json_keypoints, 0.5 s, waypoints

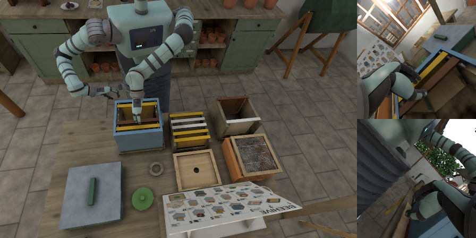R 224 -262 167, 8 47 -88, 15 87 48, 30, tips 12 17 105, 18 60 105, 4 60 106. L 484 -191 256, 0 -1 -100, -97 26 0, 25, tips 13 -20 104, 18 -57 105, 4 -58 105. Base. Camera 995 -264 985, -49 29 -82, 41 91 8
{"right": {"points": [214.1, -318.8, 272.9, 219.7, -284.1, 155.4, 227.3, -240.6, 179.4], "thumb": [12.5, 17.5, 104.6], "index": [17.8, 60.2, 105.3], "middle": [3.7, 60.5, 105.5]}, "left": {"points": [484.1, -190.4, 375.9, 462.7, -185.4, 255.8, 506.2, -197.0, 256.0], "thumb": [13.2, -20.1, 104.4], "index": [18.3, -57.1, 105.2], "middle": [3.5, -58.4, 105.0]}, "base": [0.0, 0.0, 0.000]}

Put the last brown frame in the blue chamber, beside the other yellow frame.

{"right": {"points": [213.9, -318.9, 272.9, 219.6, -284.3, 155.3, 227.2, -240.5, 179.5], "thumb": [12.6, 17.5, 104.7], "index": [17.0, 60.4, 105.4], "middle": [3.7, 60.9, 105.8]}, "left": {"points": [483.5, -190.1, 388.3, 462.0, -185.0, 268.3, 505.5, -196.6, 268.4], "thumb": [12.3, -20.4, 104.6], "index": [18.2, -57.9, 104.9], "middle": [3.6, -58.2, 104.9]}, "base": [0.0, 0.1, 0.001]}
